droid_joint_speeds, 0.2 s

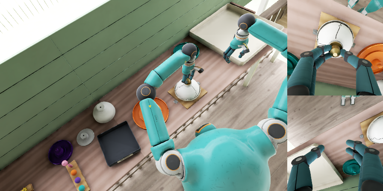R joints 121 75 -81 84 114 -107 -51, 474 -292 1199, 0 0 -100, 0 100 0, 56, tips 0 -37 146, 12 36 147, -12 36 147. L joints 119 32 -74 74 -71 99 -160, 474 -22 1126, 0 0 -100, -65 76 0, 19, tips 0 20 145, 12 -16 146, -12 -15 147. Torso joints 472. Base. Camera -166 259 2051, 56 0 -83, -24 -96 -16

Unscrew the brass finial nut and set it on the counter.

[-0.01, 0.00, 0.00, 0.00, 0.00, 0.00, -0.01, 0.56, 0.000, 0.000, 0.000, 0.000, 0.000, 0.000, 0.000, 0.000, 0.000, 0.07, 0.01, -0.14, -0.01, 0.10, -0.08, 1.21, 0.98, 0.000, -0.060, -0.034, 0.000, 0.049, -0.022, 0.000, 0.045, -0.021, 0.001, 0.000, 0.000, 0.00]
